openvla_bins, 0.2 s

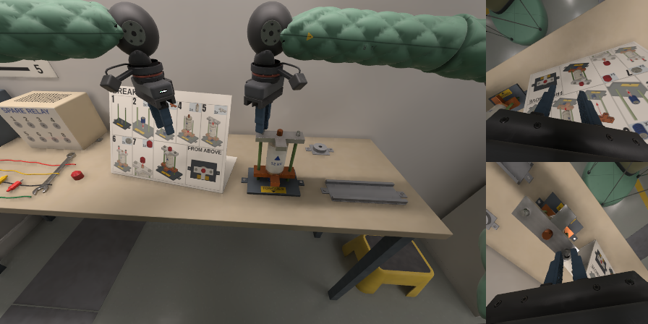R 51 -96 485, 0 76 65, -56 53 -64, 16. L -212 -96 486, 0 76 64, -72 -45 53, 42. Camera 454, 0 -76 -65

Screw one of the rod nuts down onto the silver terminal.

127 130 130 128 128 128 1 128 128 128 128 128 128 98
